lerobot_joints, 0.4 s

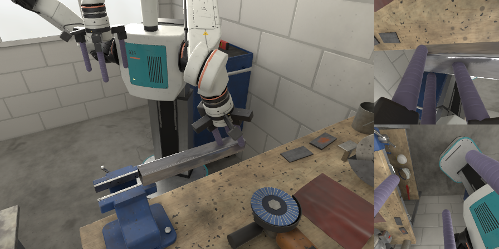R joints 140 22 79 100 101 112 -142, 435 20 316, 0 0 -100, 0 -100 0, 116. L joints 159 1 -17 101 9 -82 58, 506 430 182, -26 26 -93, 66 -66 -37, 46. Torso joints 699. Camera 1037 478 594, -78 -26 -57, -30 95 -1
{"right_j1.pos": 140.4, "right_j2.pos": 21.8, "right_j3.pos": 78.7, "right_j4.pos": 100.2, "right_j5.pos": 100.6, "right_j6.pos": 111.6, "right_j7.pos": -142.2, "right_grip.pos": 100, "left_j1.pos": 158.5, "left_j2.pos": 0.7, "left_j3.pos": -16.9, "left_j4.pos": 101.2, "left_j5.pos": 9.3, "left_j6.pos": -81.7, "left_j7.pos": 58.2, "left_grip.pos": 39, "t1.pos": 698.7}

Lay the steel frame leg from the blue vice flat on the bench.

{"right_j1.pos": 140.4, "right_j2.pos": 21.8, "right_j3.pos": 78.6, "right_j4.pos": 100.1, "right_j5.pos": 100.6, "right_j6.pos": 111.7, "right_j7.pos": -142.3, "right_grip.pos": 100, "left_j1.pos": 160.0, "left_j2.pos": 7.0, "left_j3.pos": -23.5, "left_j4.pos": 107.4, "left_j5.pos": -0.4, "left_j6.pos": -70.8, "left_j7.pos": 51.4, "left_grip.pos": 31, "t1.pos": 698.3}
